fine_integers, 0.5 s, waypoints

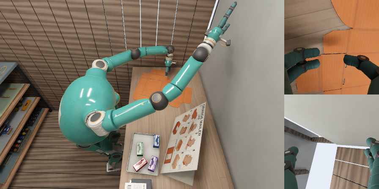R 768 -8 703, 70 47 54, 35 44 -83, 126, tips 0 -75 146, 12 74 147, -12 74 147. L 642 346 59, -4 -16 -99, -48 -86 16, 40, tips 0 29 130, 12 -28 130, -12 -28 130. Base. Camera 203 -694 1030, 12 65 -75, 98 -20 -1
76837,-802,70268,-8564,5620,-7377,12610,0,-7492,14557,1151,7368,14672,-1151,7369,14672,64247,34569,5893,28825,-7346,-46,4003,0,2924,12967,1151,-2789,13029,-1151,-2789,13029,0,0,0

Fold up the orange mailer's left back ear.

78936,-2442,68520,-10009,5635,-9151,12610,0,-7487,14559,1151,7360,14675,-1152,7360,14675,64231,34574,5964,28825,-7346,-39,4012,0,2935,12972,1152,-2835,13045,-1152,-2835,13045,-3,2,-1
